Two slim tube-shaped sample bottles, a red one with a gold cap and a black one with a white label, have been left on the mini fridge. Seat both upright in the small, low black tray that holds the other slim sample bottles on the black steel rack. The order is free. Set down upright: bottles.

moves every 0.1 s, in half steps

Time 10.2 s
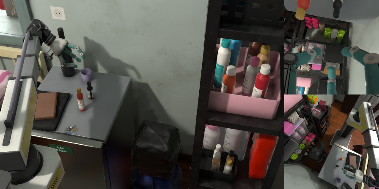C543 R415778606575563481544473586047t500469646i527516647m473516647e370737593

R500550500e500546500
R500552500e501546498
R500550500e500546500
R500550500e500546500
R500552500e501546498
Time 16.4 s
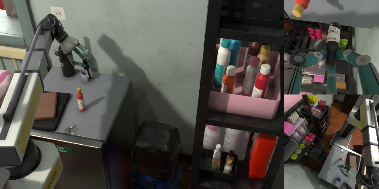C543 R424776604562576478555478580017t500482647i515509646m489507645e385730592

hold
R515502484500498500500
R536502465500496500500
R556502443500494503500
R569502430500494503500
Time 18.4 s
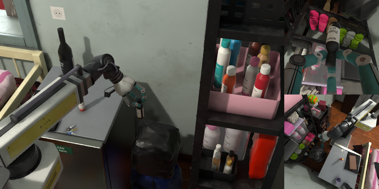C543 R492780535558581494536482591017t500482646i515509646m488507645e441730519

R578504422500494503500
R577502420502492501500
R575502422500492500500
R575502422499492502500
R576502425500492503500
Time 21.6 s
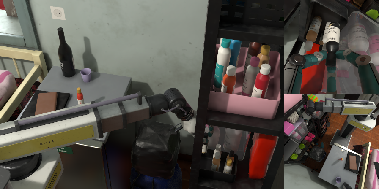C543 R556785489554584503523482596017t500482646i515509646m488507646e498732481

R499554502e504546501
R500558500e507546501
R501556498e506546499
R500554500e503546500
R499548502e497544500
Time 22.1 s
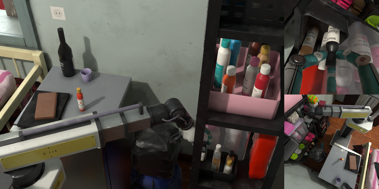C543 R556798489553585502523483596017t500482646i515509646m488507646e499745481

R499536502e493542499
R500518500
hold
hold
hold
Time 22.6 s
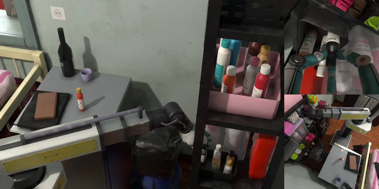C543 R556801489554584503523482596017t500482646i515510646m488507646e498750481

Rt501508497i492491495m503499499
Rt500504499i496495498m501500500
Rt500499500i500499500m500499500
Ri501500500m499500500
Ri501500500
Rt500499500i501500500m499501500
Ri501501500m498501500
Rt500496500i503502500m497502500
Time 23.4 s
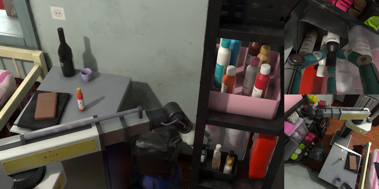C543 R556801489554584503523482596022t500480647i517511647m486508646e498750481

hold
Rt500498500
Ri501500500m496502500
Rt500501500m496502500
Rm497502500
hold
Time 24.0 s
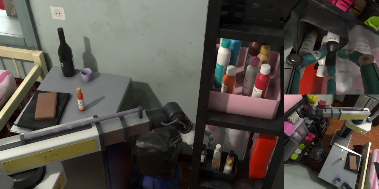C543 R556801489554584503523482596029t500478646i519512647m481511646e498750481

hold
R500492500501500493500t500498500i502500499m498501500
R498482499501500483500t500496500i503501499m496502500
R497476497501500480500t500496500m497502500
R493474499501500480500i502501500
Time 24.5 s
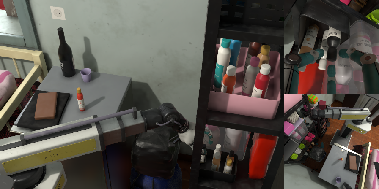C543 R555798489563577503521480596036t500474646i522513646m478513646e494750480

R471472507501500480500
R442474518501500483500
R420480533500500487500
R411486547502500491500t500498500i502501500m498501500
R411490560502500494500t500495500i505503500m495503500
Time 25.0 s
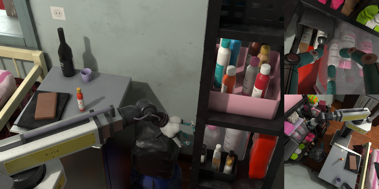C543 R538792497573569503518476595039t500472646i523513646m476514646e473750484

R415494565
R423496574504504498500
R426496579507506498500
R428498581508508499500
R428498581510508500500
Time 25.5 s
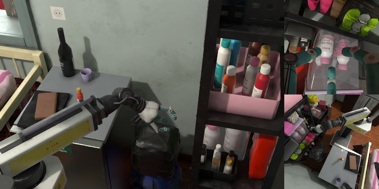C543 R518791517574567503522471593047t500469646i527516646m472516647e454750499

R426498579510508500500
R422498576510508500500
R418498573510508500500
R417496569511508499500
R415496565511508499500
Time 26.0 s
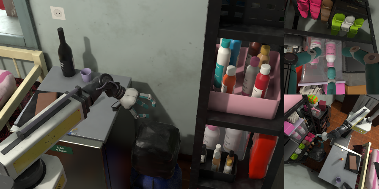C543 R496790537576565503529462588047t500469646i527516646m472516647e437750514

R411498560510508500500
R407498556510508500500
R405498552510508500500
R401498546510508500500
R402498542508508499500
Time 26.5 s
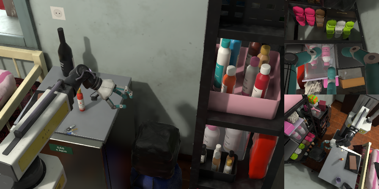C543 R471790551576564503535454582047t500469646i527516646m472516647e417750525

R400498538508510499500
R397498536510510500500
R396498534511510499500
R397498533511510499500
R398498534510510500500
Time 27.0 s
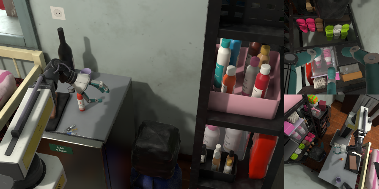C543 R444789560578563502541446574047t500469646i527516646m472516647e395750534

R400498538510510500500
R403498545511510499500
R405498552513510500500
R407498556510510500500
R411498557510508500500
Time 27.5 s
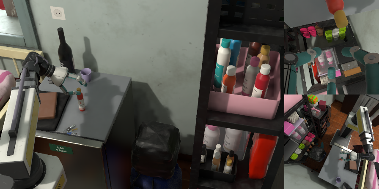C543 R418788573579562501547439564047t500469646i527516646m472516647e374750546

R424498550510508500500
R442498538507506501500
R457500527504504501500
R470500522
R484500510502502501500
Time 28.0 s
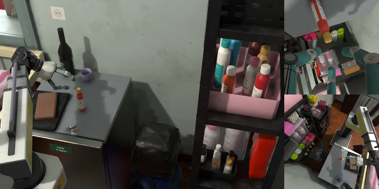C543 R406788582579561501549436559047t500469646i527516646m472516647e362750556

hold
hold
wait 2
R500508500e500508500
R500520500e500520500
R502528501e500528500
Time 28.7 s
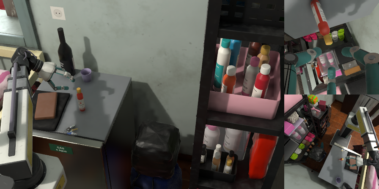C543 R405790582579562501550436558047t500469646i527516646m472516647e361752557

R502520501e500522500
R500508500
hold
hold
hold
R517510501501500506500
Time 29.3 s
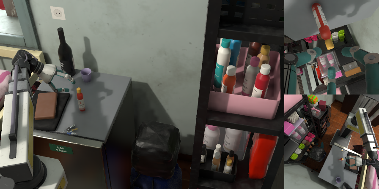C543 R405792582579562501550436558047t500469646i527516646m472516647e361754557

R537520502500500513500
R548530500499500520500
R546536501500500523500t500501500i499500500m501499500
R528532500500500523500
R510526500501500518500t500504499i496498499m505497499
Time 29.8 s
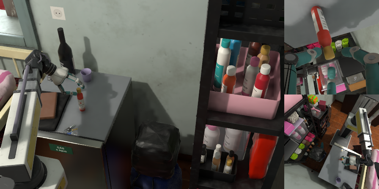C543 R415800582567574501560445558046t500469646i527516646m473515646e375754557

R500518500502500514500t500501500i500500501m501500500
R500514500500500510500t500504500i498498500m503498500
Rt500504501i497498501m503498501
R500502500m504498500
Rt500504500i496498500m504498500
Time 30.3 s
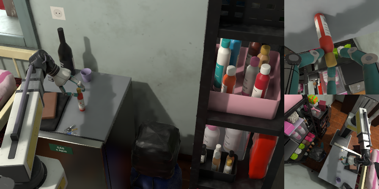C543 R415803582562579501564450558036t500475647i523513647m477513647e378754557

Rt500506500i495497500m505497500
Ri495497500
Rt500505500i495497500m504497500
Rt500505500i495497500m505497500
Rt500505500i495497500m505497500
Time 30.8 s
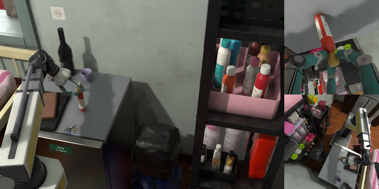C543 R415803582562579501564450558022t500482647i517510647m483509647e378754557

Rt500506500i499500500m505497500
Rt500503498i495497497m504498497
Rt500506496i490493494m509496494
Rt500507496i488491493m510495494
Ri489493494m508497496
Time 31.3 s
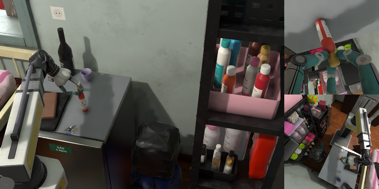C543 R415803582562579501564450558018t500484646i516509647m486507645e378754557

hold
Ri489494495
hold
hold
R500496500
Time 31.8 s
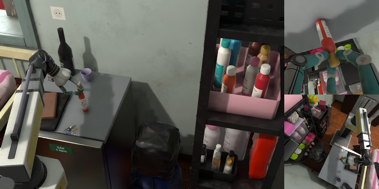C543 R415803582562579501564450558018t500484646i516509647m486507645e378754557

R500486500e501486498
R500472500e501472498
R500458500e498462499
R500446500e496456499
R500442500m507498498e496454499
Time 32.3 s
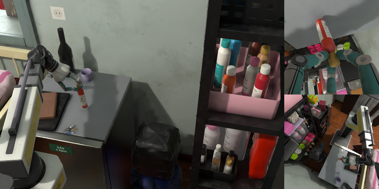C543 R415795582562578501563449558018t500484646i516509647m486507645e377747557

R500444500500500503500e496454499
R500446500e498454499
R500446500i489492495m508498497e498456499
R500446500e498456499
R501446498e498454499
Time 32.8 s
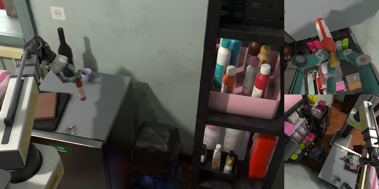C543 R415782582563578501563448558018t500484646i516509647m486508646e377734557

R501446498e498454499
R500450500e500454500
R500458500e504454501
R500472500e506468499
hold
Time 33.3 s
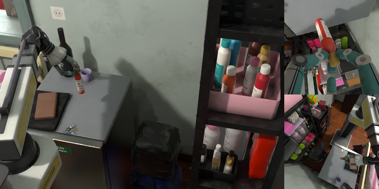C543 R415771582561579501564450558018t500484646i516509647m486508646e378723557

hold
hold
hold
R518500487500502500500
R539500470500504500500
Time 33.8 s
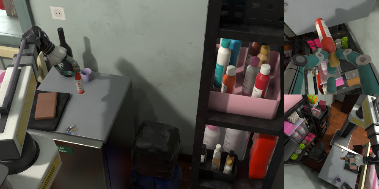C543 R416771581561579501564450558018t500484646i516509647m486508646e379723556

R563500450502506501500t501507497i489493494m507499497
R578502437502508501500
R588502432502510501500
R589500433503510500500
R588500432503510500500
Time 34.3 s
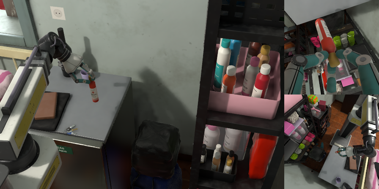C543 R436772565560580497569450552018t500484646i516509647m486508646e396723542

R588500432503510500500
R589502433503510500500
R590502436502510501500
R588500438502510501500
R590500439502510501500
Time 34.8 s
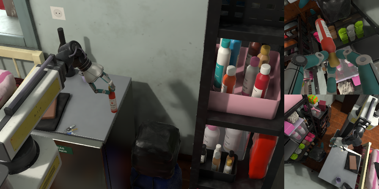C543 R460772548558581494574450544018t500484646i516509647m486508646e415723528

R591500437503510500500
R593500439503508500500
R590500436500508500500
R588500435500510500500t501506497m506500498
R587500434503510500500
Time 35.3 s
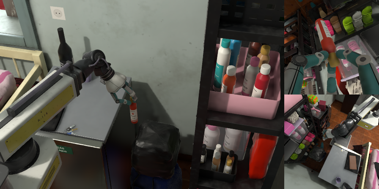C543 R484773530557582490578450537018t500484646i516509647m486508646e434723516

R585500429503510500500
R583500428502510501500
R583500428502510501500
R582500427502510501500
R583500428503510500500
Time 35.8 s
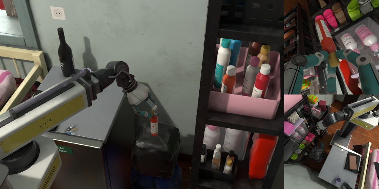C543 R506773511555583487582450529018t500484646i516509647m486508646e453723503

R585500429503510500500
R588500432500508500500t501506497i488493493
R588500435500506500500
R591500437500506500500
R592500440500506500500
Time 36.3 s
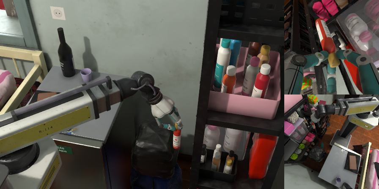C543 R529774493553583485584450522018t500484646i516509646m486508646e474723491

R591498444498508499500
R575498455498518499500
R556498468500526500500
R539500477500528500500
R531498481498524499500
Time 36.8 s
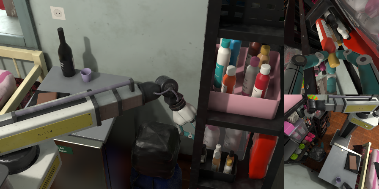C543 R547774482550583476586450508018t500484646i516509646m486508646e493723488

R524498486498520499500
R520500491500516500500
R515500491500514500500
R511498493498510499500
hold
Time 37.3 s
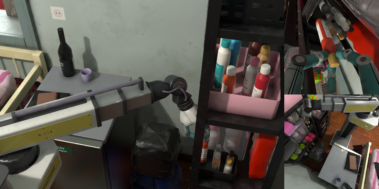C543 R552774478546583469586450496018t500484646i516509646m486508646e500723490

R502500501
hold
hold
R500504500
R500518500e498518499
R500534500e500534497
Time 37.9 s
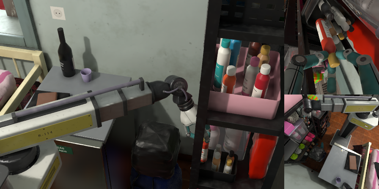C543 R552775479546583468586450495018t500484646i516509646m486508646e500724490

R500548500e503542497
R500556500e504546495
R500560500e507546495
R500556500e503546497
R500548500e497544500
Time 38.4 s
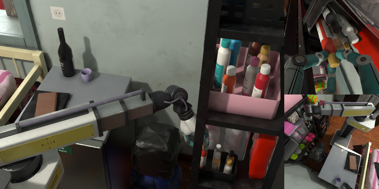C543 R552788478545584469587451495018t500484646i516509646m486508646e501736489

R499534502498500496500e493538502
hold
hold
hold
hold
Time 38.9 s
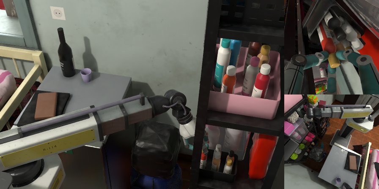C543 R552792479546583469586450495018t500485646i516510646m486509646e500741490

R498500499
hold
R500502500
R500504500
R500500500
hold
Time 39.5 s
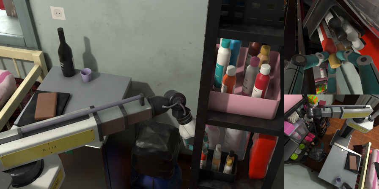C543 R552793478547583469586450495018t500485645i516511646m486509646e500742490

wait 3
Rt501505498i490491494
Rt500502499i495496498m503499499
Rt500499500i499500500m499500500
Ri500501500
Ri501500500m499501500
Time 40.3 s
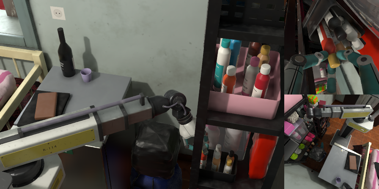C543 R552792478546583469586450495021t500484646i517511647m484509647e500741490

Rt500499500i501500500
Rt500498500i502500500m499501500
Rt500497500i503502500m498502500
Rt500497500m498502500
Rt500497500i501501500m497502500
Ri499499500m499500500
R500494500498500496500t500496501i502500500m497501500
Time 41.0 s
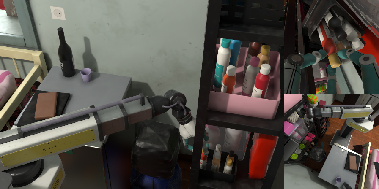C543 R552792478546583469586450495028t500479646i519512647m481511647e500741490

R500486503495500491500t500495501i503501500m496502500
R499480504492498488500
R498478506490498487500t500497500i502501500
R487480510491492485500
R472484519494484488500
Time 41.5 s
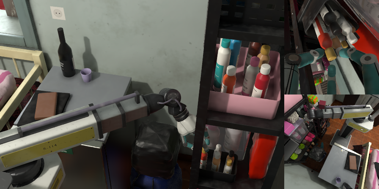C543 R551788480556575465581441501036t500474647i522513647m478513647e494741492

R454486525495478491500
R441486529495474493500
R426488535497478495500t500497500i503501500m497502500
R416492535498488496500t500493500i506503500m494503500
R421496531500496497500t500490500i509505500m491505500
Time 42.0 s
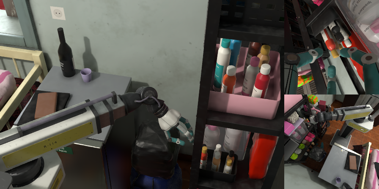C543 R535784488566570473575436518043t500470647i525515647m475515647e473741494

R434498524t500489500i510506500m490505500
R449500518t500492500i508505500m492505500
R463500514m495503500
R479500507500500500500
R492500504
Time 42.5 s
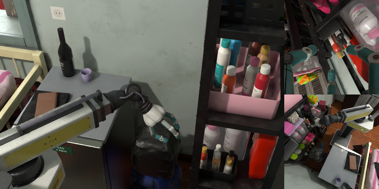C543 R522784493567570473574436518066t500459647i535521647m465521647e461741496

hold
hold
hold
hold
hold
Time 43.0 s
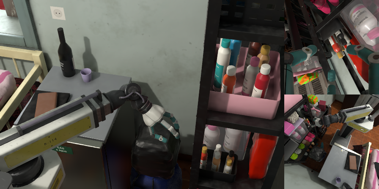C543 R522784493567570473574436518066t500459647i536521647m464521647e461741496

hold
hold
hold
hold
hold
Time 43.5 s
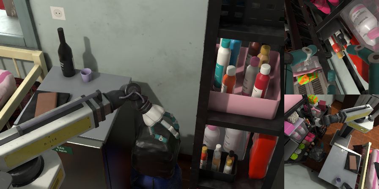C543 R522784493567570473574436518066t500459647i536521647m464521647e461741496

done
